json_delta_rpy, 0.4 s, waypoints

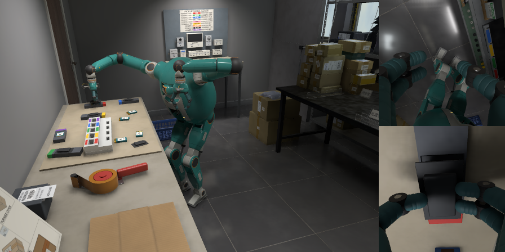R 443 -507 51, 1 0 -100, -53 -85 0, 30, tips 0 -25 129, 12 23 130, -12 23 131. L 361 301 137, 0 0 -100, 51 -86 0, 38, tips 0 28 145, 12 -27 146, -12 -27 146. Base. Camera 1453 1326 637, -69 -61 -38, -65 76 -3

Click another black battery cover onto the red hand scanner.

{"right": {"position": {"x": -0.3, "y": -2.2, "z": -2.0}, "rotation": {"roll": 0.0, "pitch": -0.1, "yaw": -0.8}, "grip": 0.12, "thumb": {"thumb_x": 0.0, "thumb_y": 1.3, "thumb_z": 0.1}, "index": {"index_x": 0.0, "index_y": -2.3, "index_z": -0.8}, "middle": {"middle_x": 0.0, "middle_y": -1.9, "middle_z": -1.3}}, "left": {"position": {"x": -0.1, "y": 0.0, "z": 0.1}, "rotation": {"roll": 0.0, "pitch": -0.1, "yaw": -0.4}, "thumb": {"thumb_x": 0.0, "thumb_y": 0.3, "thumb_z": 0.1}, "index": {"index_x": 0.0, "index_y": -0.1, "index_z": -0.1}, "middle": {"middle_x": 0.0, "middle_y": -0.1, "middle_z": -0.1}}, "base": {"forward": 0.0, "left": 0.2, "turn_left": 0.0}}
